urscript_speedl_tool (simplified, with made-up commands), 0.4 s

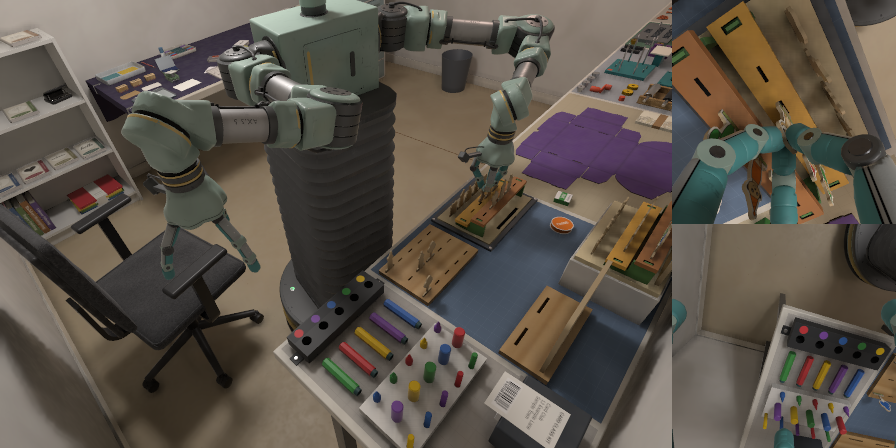R -249 473 456, 0 100 0, 85 0 53, 142, tips 0 -82 147, 71 41 147, -71 41 147. L 347 678 835, -4 100 4, -71 -5 70, 0, tips 0 10 146, 5 -4 146, -6 -4 146. Base. Camera 781, -6 68 73, 100 9 0

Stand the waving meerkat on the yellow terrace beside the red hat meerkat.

right: speedl(in_tool([0.000, 0.000, 0.000, 0.00, 0.00, 0.00]), a=5)
right: rq_move(0)
right: set_thumb([0.000, 0.000, 0.000])
right: set_index([0.000, 0.000, 0.000])
right: set_middle([0.000, 0.000, 0.000])
left: speedl(in_tool([0.003, 0.000, 0.002, 0.00, 0.00, 0.00]), a=5)
left: rq_move(244)
left: set_thumb([0.000, 0.000, 0.000])
left: set_index([0.000, 0.000, 0.000])
left: set_middle([0.000, 0.000, 0.000])
set_base([0.000, 0.000, 0.000])
